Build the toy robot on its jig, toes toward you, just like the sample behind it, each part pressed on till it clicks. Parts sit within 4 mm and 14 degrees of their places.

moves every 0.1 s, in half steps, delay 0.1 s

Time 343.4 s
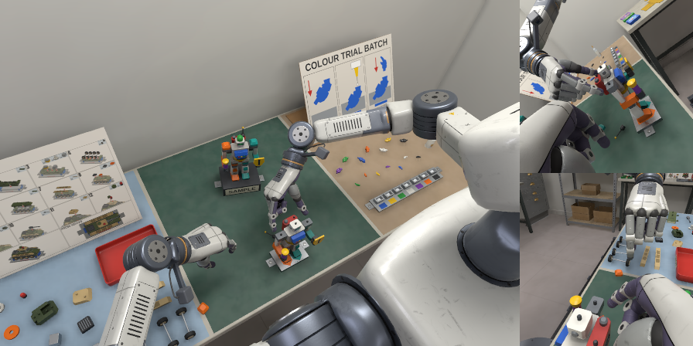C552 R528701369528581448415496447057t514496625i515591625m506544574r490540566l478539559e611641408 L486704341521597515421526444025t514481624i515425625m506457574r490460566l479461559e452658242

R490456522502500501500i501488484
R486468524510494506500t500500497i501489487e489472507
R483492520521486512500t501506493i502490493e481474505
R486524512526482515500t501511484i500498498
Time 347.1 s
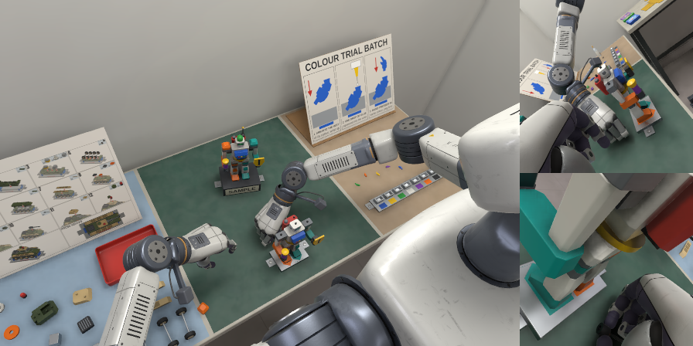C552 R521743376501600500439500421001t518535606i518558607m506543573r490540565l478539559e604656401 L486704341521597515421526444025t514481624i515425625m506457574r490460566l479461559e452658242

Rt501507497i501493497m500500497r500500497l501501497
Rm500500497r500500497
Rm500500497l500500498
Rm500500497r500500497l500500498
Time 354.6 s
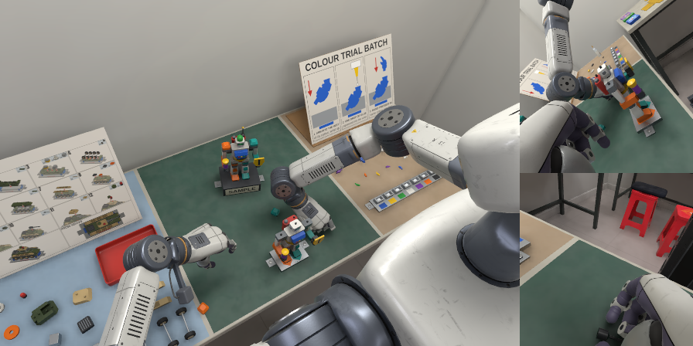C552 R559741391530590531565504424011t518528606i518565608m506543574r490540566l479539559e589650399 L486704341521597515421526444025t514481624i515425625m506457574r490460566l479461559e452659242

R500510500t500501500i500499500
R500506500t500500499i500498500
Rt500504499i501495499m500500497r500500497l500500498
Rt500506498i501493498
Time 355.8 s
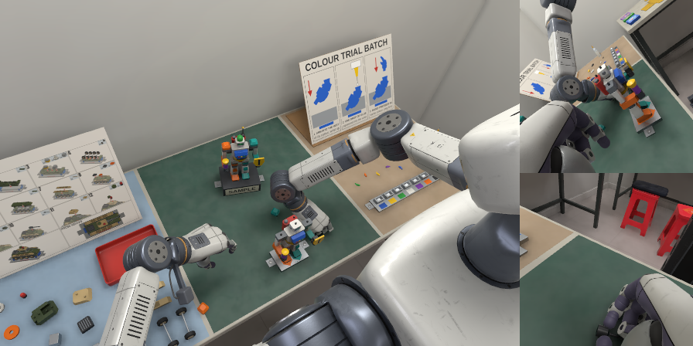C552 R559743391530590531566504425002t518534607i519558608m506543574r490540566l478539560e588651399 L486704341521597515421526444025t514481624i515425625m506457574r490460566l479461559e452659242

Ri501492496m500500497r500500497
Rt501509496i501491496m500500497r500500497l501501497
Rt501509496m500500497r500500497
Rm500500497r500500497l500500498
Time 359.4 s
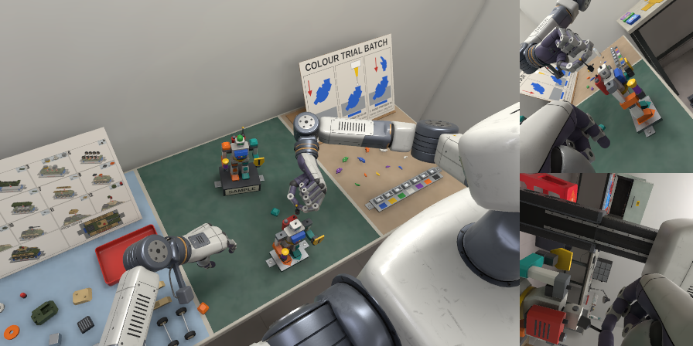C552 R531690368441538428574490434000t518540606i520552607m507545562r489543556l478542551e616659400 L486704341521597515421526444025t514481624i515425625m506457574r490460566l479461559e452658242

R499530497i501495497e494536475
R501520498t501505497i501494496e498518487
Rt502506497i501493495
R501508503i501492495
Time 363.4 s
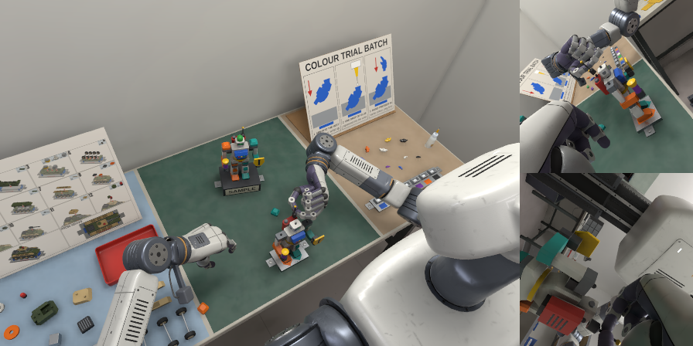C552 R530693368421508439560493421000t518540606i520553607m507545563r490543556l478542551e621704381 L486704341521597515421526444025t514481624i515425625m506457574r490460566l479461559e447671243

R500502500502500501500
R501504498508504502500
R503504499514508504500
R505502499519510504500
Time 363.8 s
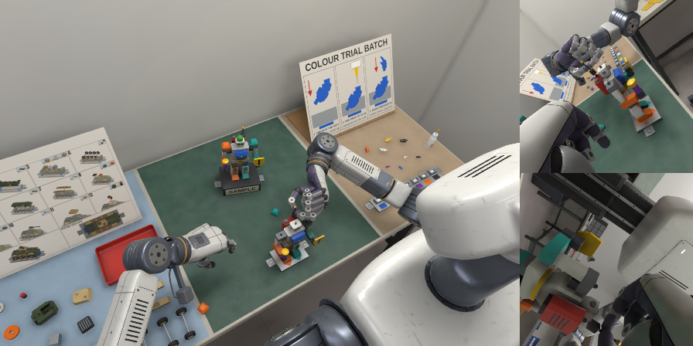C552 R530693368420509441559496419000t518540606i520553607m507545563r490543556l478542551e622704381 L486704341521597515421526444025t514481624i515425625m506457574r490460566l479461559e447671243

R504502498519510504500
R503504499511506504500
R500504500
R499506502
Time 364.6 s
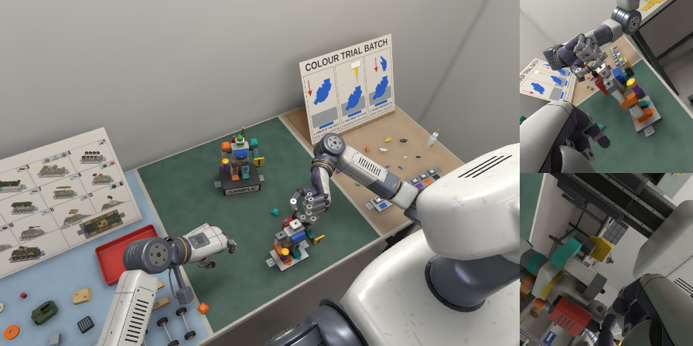C552 R531695368416512447554507416000t518540606i520553608m507545563r490543556l478542551e626704380 L486704341521597515421526444025t514481624i515425625m506457574r490460566l479461559e447671243

hold
R500506500t501505498i501493495
R500512500t501506497i501492494
R500514500t502507496i502491493
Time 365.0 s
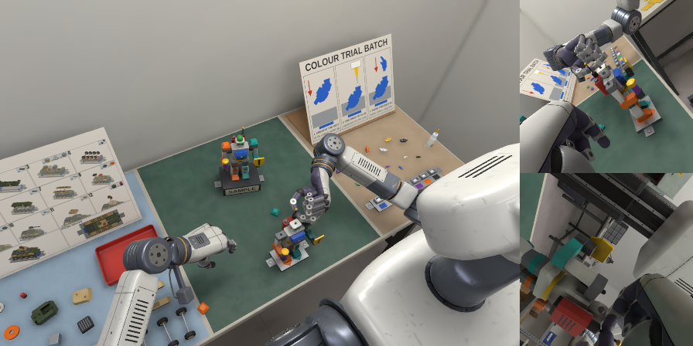C552 R531695368416512447554507416000t518540606i519553607m507545563r490543556l478542551e626704380 L486704341521597515421526444025t514481624i515425625m506457574r490460566l479461559e447671243

R500514500t502508496i501490493
R500516500t502510495i501489492
hold
R500508500t502511494i501491494
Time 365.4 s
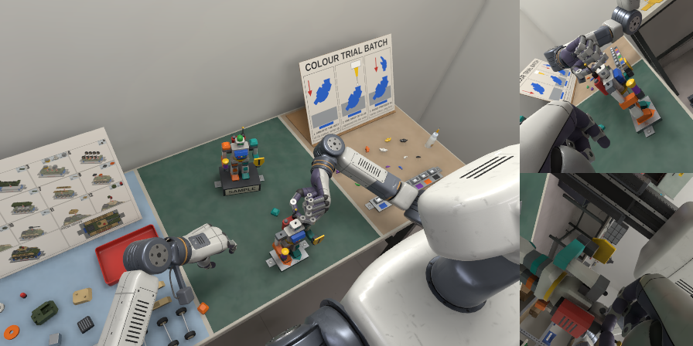C552 R531696368416512447554507416000t517539606i519552607m507545563r490543556l478542551e626705379 L486704341521597515421526444025t514481624i515425625m506457574r490460566l479461559e447671243

R500500500
R500496500
R499496502
R499496502500500500500
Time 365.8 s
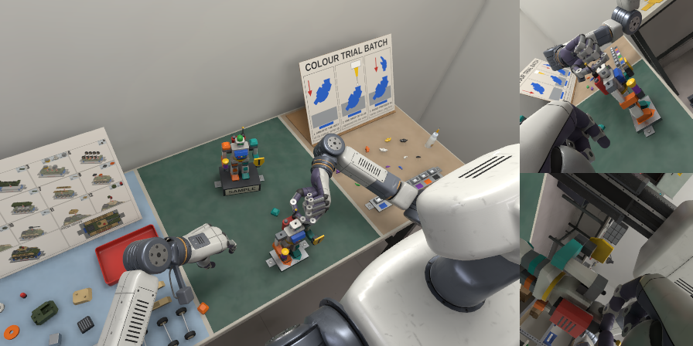C552 R531696368416513447555506416000t518539606i521553608m507545563r490543556l478542551e626705380 L486704341521597515421526444025t514481624i515425625m506457574r490460566l479461559e447671243

hold
hold
R500500500t500505497i499494496
Rt500499500i500499500
Rt500498500i500502500
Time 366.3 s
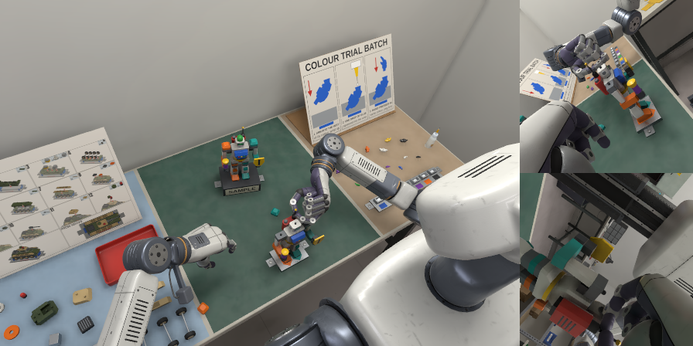C552 R530695368416513446555506416000t518540606i521553608m507545563r490543556l478542551e626705380 L486704341521597515421526444025t514481624i515425625m506457574r490460566l479461559e447671243

Rt500495500i501505500
R500502500t500491501i500511500m500499503r500499502l500499501
Rt500493500i499508500m500499506r500498506l501497503
Ri497505500m500498507r500499504l500499504
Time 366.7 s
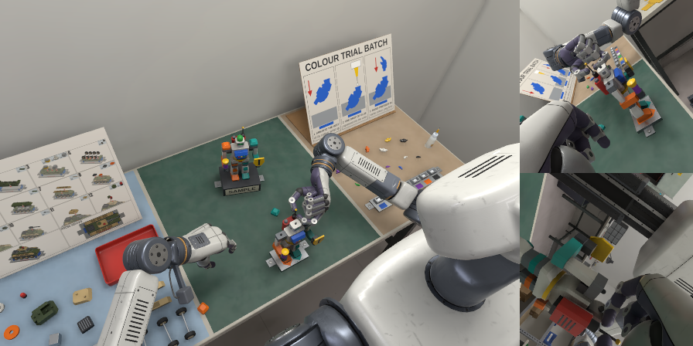C552 R530695368416513447554507416005t518533607i521560608m507544565r490543557l478541551e625704380 L486704341521597515421526444025t514481624i515425625m506457574r490460566l479461559e447671243

Rm500500506r500497504l501499503
Rm500500505r500499504l501500505
R500502500i499500500r500498503
Rr500500502l500500504
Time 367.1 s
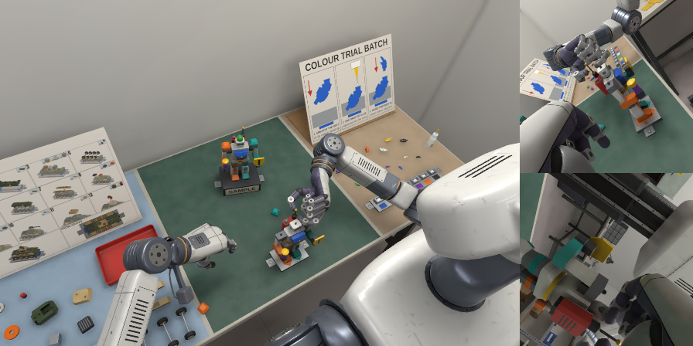C552 R531696368416513447555507416008t518531606i519563608m507544572r490540563l479539556e625704380 L486704341521597515421526444025t514481624i515425625m506457574r490460566l479461559e447671243

Rr500500502
hold
Rm500500501
Li500499500
Lt501507501i500491501
Lt501518502i500480501
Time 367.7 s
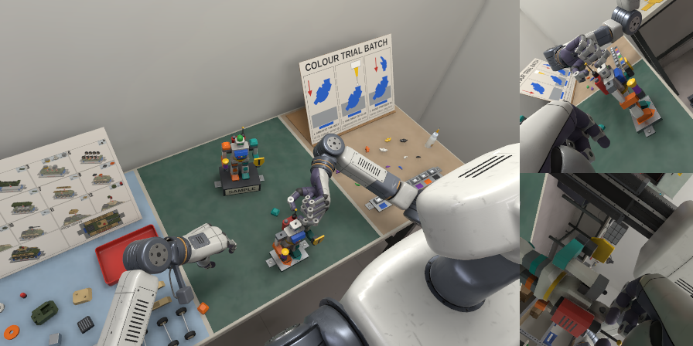C552 R531696368416513447555507416008t518531606i518563608m507543574r490540566l478539560e626705380 L486704341521597515421526444026t514481624i515424626m506457574r490460566l479461559e447671243

Lt500526500i500475499
Lt500523498i501479497
Lt500514497
hold
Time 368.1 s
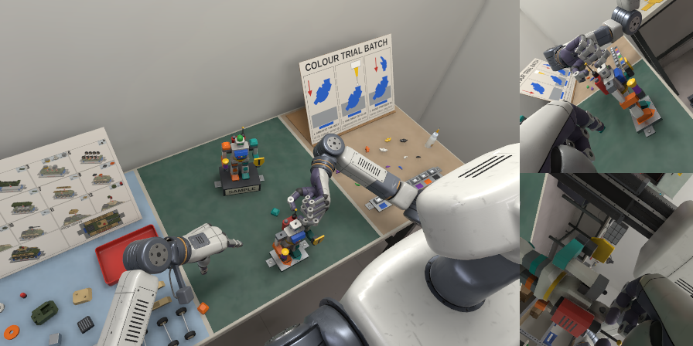C552 R531696368416513447555507416008t518531606i518563608m507543574r490540566l478539560e626705380 L486704341521597515421526444067t515508624i515397624m506457574r490460566l479461559e447671243

hold
hold
R510494506 L497506494501516503500t500489501i499511501
R522488513 L493514489500530507500i499511502
R537482524502502497500 L490520485501538510500t500487500i500513500
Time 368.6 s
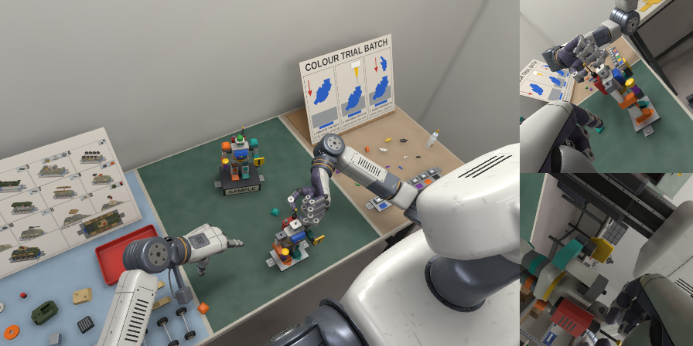C552 R531695368416513447555507416008t518531606i518563608m507543574r490540566l478539560e626704380 L486704340521597514419525447068t515510624i515397625m506457574r490460566l479461559e447672244

R547478530502506492500 L490522482501538510500t500490496i500512491
R546476532503514483500e553474517 L489524479503538511500t500488490i500512488
R538480530505522475500 L489524479503538511500t501488484i501511484
R530482527506524474500 L487524478502538508500t501490486i500503492
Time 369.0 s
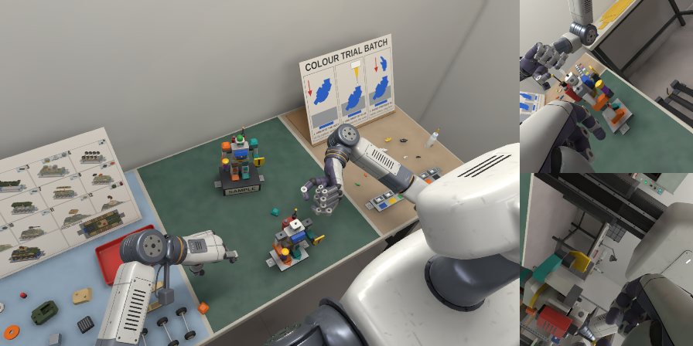C552 R540691374415519451550505414008t518531606i518563608m507543574r490540566l478539560e634701382 L483709337517598511406519472041t515492620i515417618m506457574r490460566l479461559e447675248

R524486526505526473500 L487526478502538508500t500495492i501503495
R520488526503526472500 L487528478504538509500t499499500i500501500
R519490523501526470500 L487526478507538509500t500493498i501509496m500500498r500500498l500500499
R519490523499526469500 L485526477507538509500t500497499i500502500m500500499r500500499l501500500
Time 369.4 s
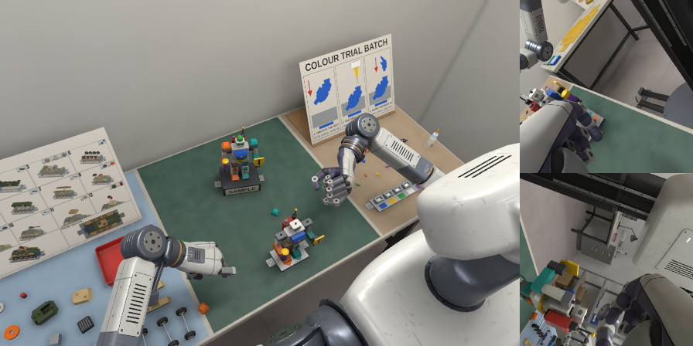C552 R545689381413539469533499406008t518531606i518563608m507543574r490540566l478539560e644695385 L481715332513599509401513500029t516483607i516422609m506457574r490460566l479461559e447677252

R518490525499526469500 L486528476505538508500t501490497i501507497m500500498r500500498l500500499
R515492525497526470500 L488528477506538506500t500503500i499497501m500500501r500500501l500500501
R514492524496526472500 L487528478508538507500i500497500
R514492524494524471500 L488530481508538507500
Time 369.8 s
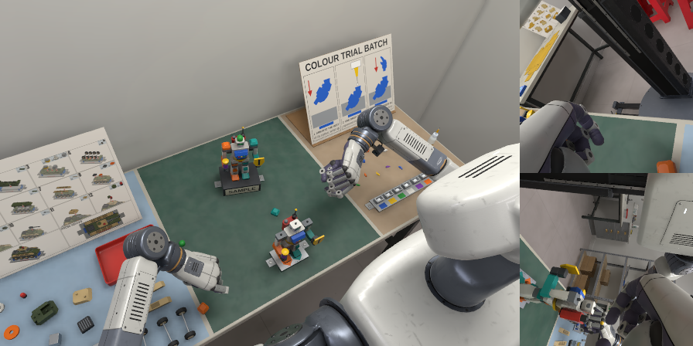C552 R549688387420558485514493401008t518531606i518563608m507544574r490540566l478539560e650688388 L477720327511599511405508529019t516476606i517428607m506457573r490460565l479461559e447678253

R515492523494524471500 L488530481508538507500m500500501
R514492524493526473500 L491534483507534504500
R513492526490526473500 L494538487505528503500
R513494526489526472500 L497536494503516502500
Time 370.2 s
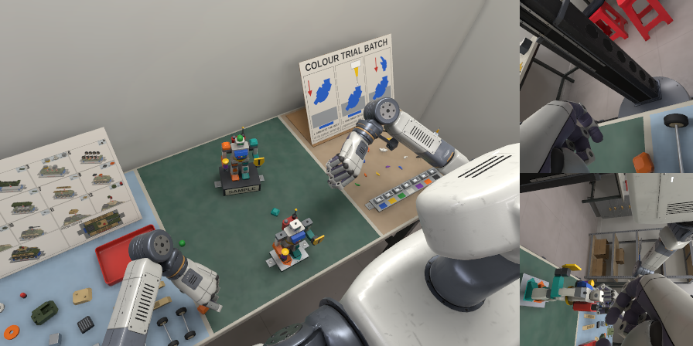C552 R553686392432573496493487401008t518531606i518563608m507544574r490540566l478539560e653683391 L475727323510599514416501554027t516482607i516424607m506457574r490460566l478461560e448679254

R513494526487526474500 L497526498
R513494526487526474500e506472513 L500514500
R513494526485526475500
R511494525484526476500
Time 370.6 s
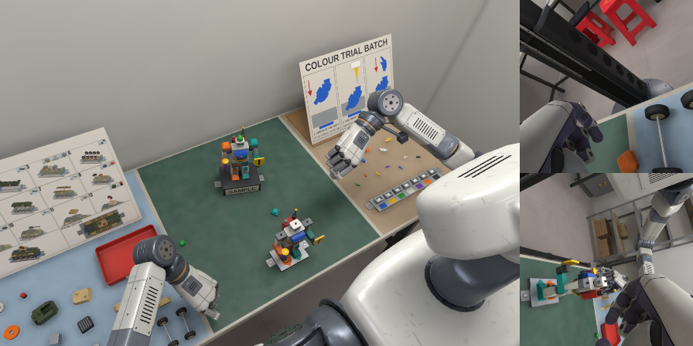C552 R556686398448585500471482406008t518531606i518563608m507544574r490540566l478539560e654677393 L474733322511598514420500560027t516482607i516424607m506457574r490460566l478461560e449681254

R511494525484526476500 L500500500
R511496525482524475500
R511496525481524477500
R509496524480526479500
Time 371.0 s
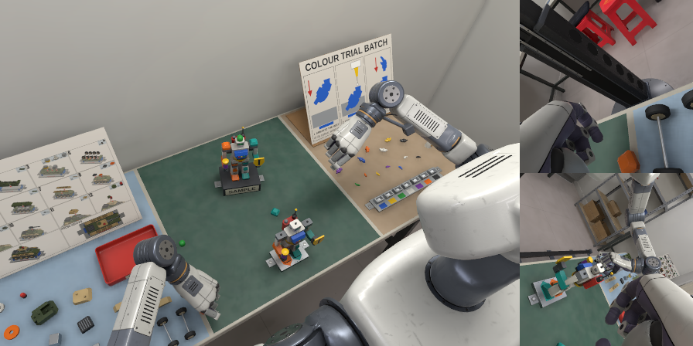C552 R559685403464593497450478416008t518531606i518563608m507544574r490540566l478539560e654674395 L475733322510598514420500560027t516482607i516424607m506457574r490460566l478461560e449681254

R510496522479526481500
R508498521479524481500
R508498518480522483500
R503498511487514490500
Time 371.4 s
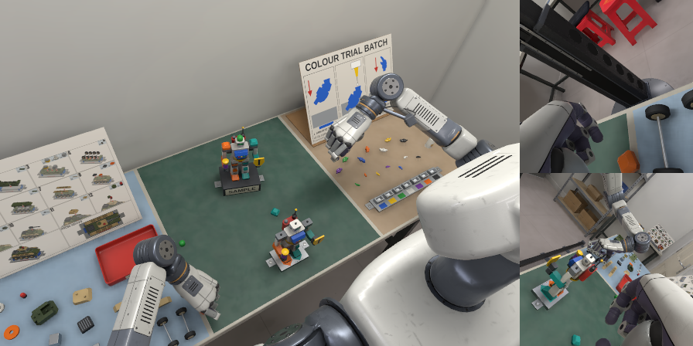C552 R562684408477597487432475431008t518531606i518563608m507544574r490540566l478539560e653671397 L475733322510598514420500560027t516482607i516424607m506457574r490460566l478461560e449681254

hold
hold
hold
L500524500500502500500t501495500i500505500
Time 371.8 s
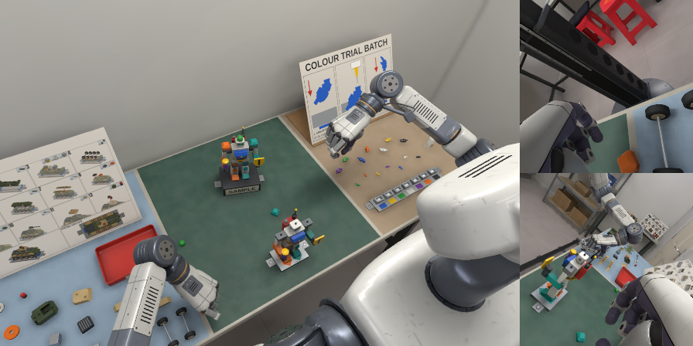C552 R562684409480597483427474437008t518531606i518563608m507544574r490540566l478539560e653671397 L475733322510598514420500560027t516482607i516424607m506457574r490460566l478461560e449681254

L499548502
L500546500
L498530499t500500499
L500518500t500494498i501507498m500500497r500500498l501500498
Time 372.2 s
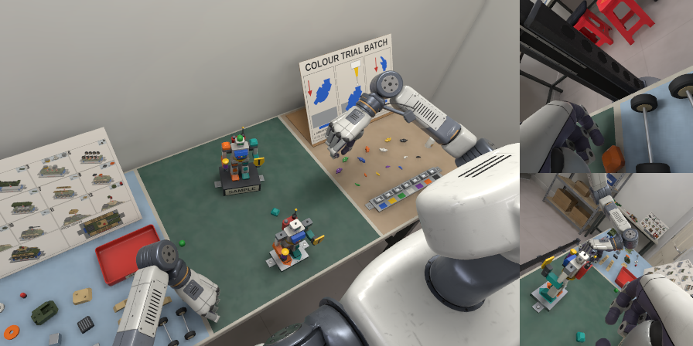C552 R562684409480597483427474437008t518531606i518563608m507544574r490540566l478539560e653671397 L474741322511598514420500560020t517477607i517429607m506457574r490460566l478461560e450684254

L500510500t499501500i500502500m500500499r500500499l501500500
L500504500t500494499i501508498m500500498r500500498l500500498
L500502500t500502501i499497501m500500502r500500501l500500501
hold
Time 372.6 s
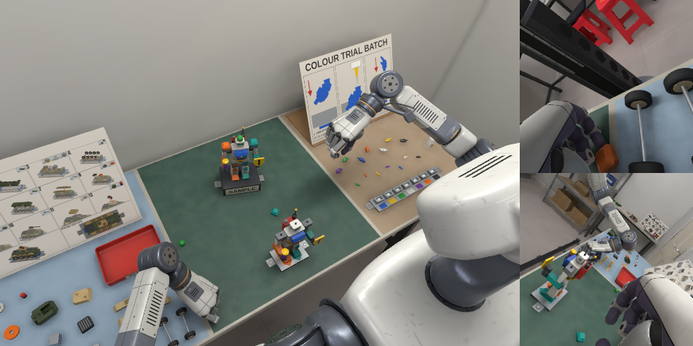C552 R562684409480597483427474437008t518531606i518563608m507544574r490540566l478539560e653671397 L474743322511598514420500561013t516474605i518435606m506457572r490460565l479461558e451684255

hold
Lt501496500i500504501
Li500504501
hold
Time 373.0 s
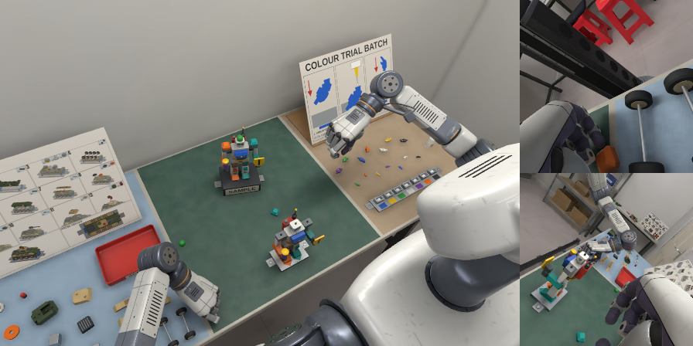C552 R562684409480597483427474437008t518531606i518563608m507544574r490540566l478539560e653671397 L475743322511598514420500561014t517474606i517433607m506457574r490460566l479461559e451684255

Lt500497500i500505500
hold
Lt500502500i500501500
Lt501498498i501504498m500500498r500500499l500500499
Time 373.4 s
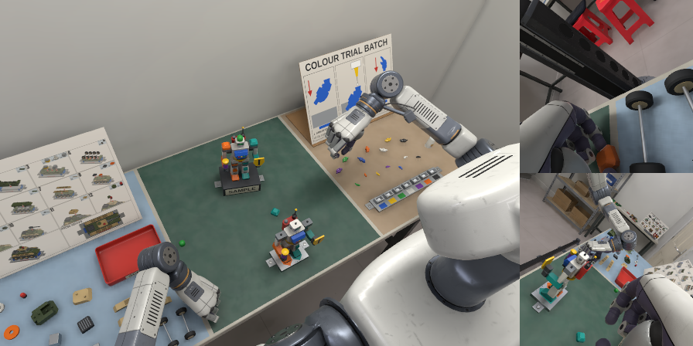C552 R562684409480597483427474437008t518531606i518563608m507544574r490540566l478539560e653671397 L475742322511598514420500560010t517472607i518436608m506457574r490460566l479461559e451684255

Lt501493497i502508496m500500497r500500497l500500497
Lt501489496i502510495m500500497l501500497
Lm500500497r500500497
Lt501489496i502512495m500500497r500500497l501499498
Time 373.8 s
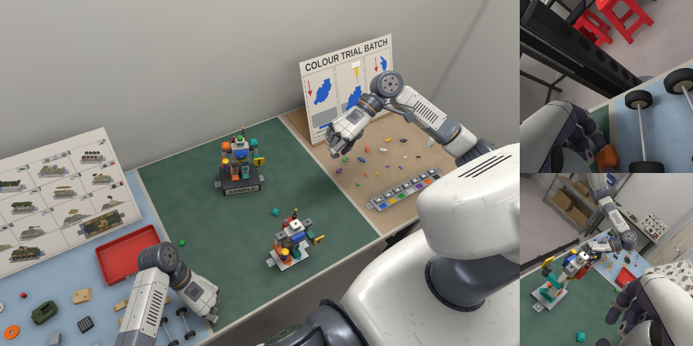C552 R562684409480597483427474437008t518531606i518563608m507543574r490540566l478539560e653671397 L474743322510598514420500560010t518471606i518436607m506457571r490460563l479461557e451684255

Lm500500497l501499498
Lm500500497r500500497l500500498
L500500500m500500497l500500498
L500490500m500500497r500499497l500500498
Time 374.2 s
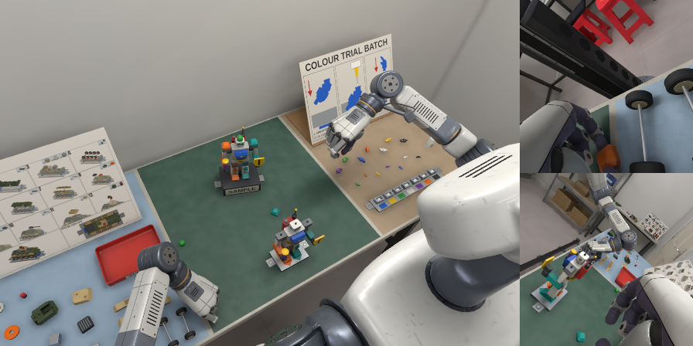C552 R562684409480597483427474437008t518531606i518563608m507543574r490540566l478539560e653671397 L474742322510598514420500560010t518471606i519436608m506457567r490460560l479460554e451684255

L500478500
L500460500m500499497r500499498l500499498
L505446503500502500500
L518436513500506500500t500488494r500499498
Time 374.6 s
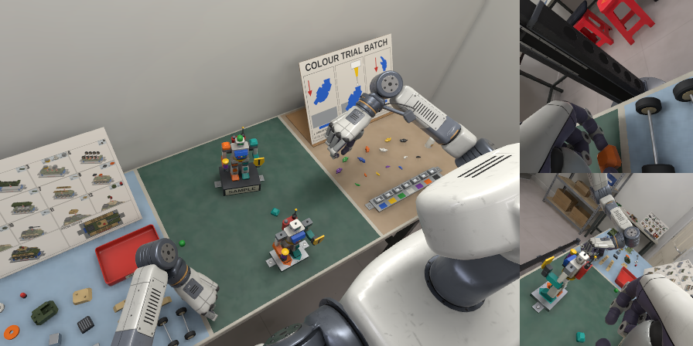C552 R562684409480597483427474437008t518531606i518563608m507544574r490540566l478539560e653671397 L475736322510598514420500561010t518471607i519437608m506456564r490459557l479459552e450683254

L532430524500510500500e480478534
L549428536498512499500e475472557
L560432545498514499500r499499499l500499500e481478572
L568438550500514500500e485480584
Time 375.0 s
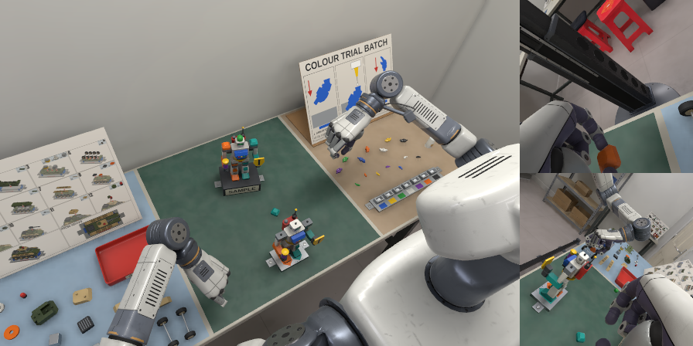C552 R562684409480597483427474437008t518531606i518563608m507543574r490540566l478539560e653671397 L483721328511598513425500566010t518471607i519436608m506456563r490458556l478459551e446678261

L570440551500514500500e490480592
L572444552500516500500e496478597
L572446552499516497500e503474602
L573448553499514497500e512474605
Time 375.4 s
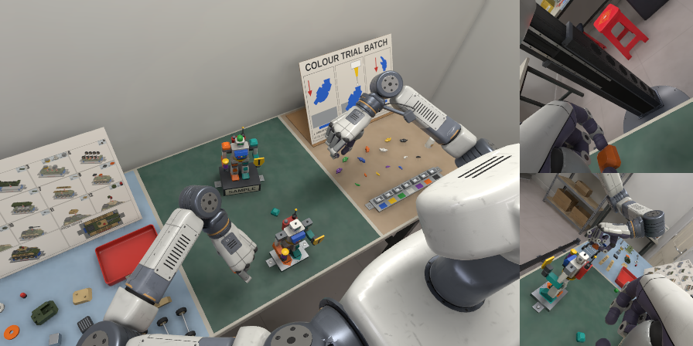C552 R562684409481597483427474437008t518531606i518563608m507544574r490540566l478539560e653671397 L498709339512599512433499575010t518471607i519436608m506456563r490457556l478458551e444674281

L573450553500514500500e518470603
L573452553500514500500e525466603
L568458550501514498500e533474594
L563470547501516498500e539486583
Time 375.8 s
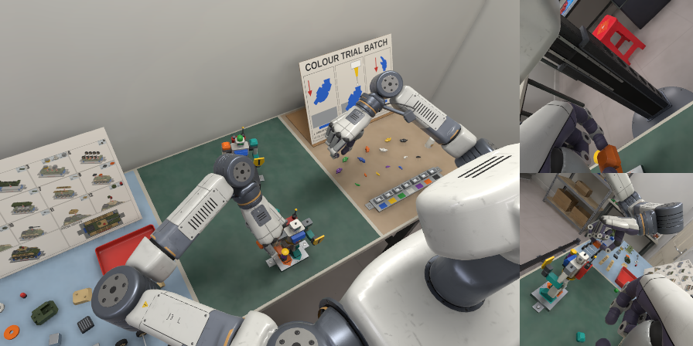C552 R562684409481597483427474437008t518531606i518563608m507544574r490540566l478539560e653671397 L512699349513599510441500580010t518471607i519436608m506456563r490457556l478458551e447667303

L555488540500514500500e537484571
L538512527500510500500t502489495e521482543
L518530513e508494514
L505532503
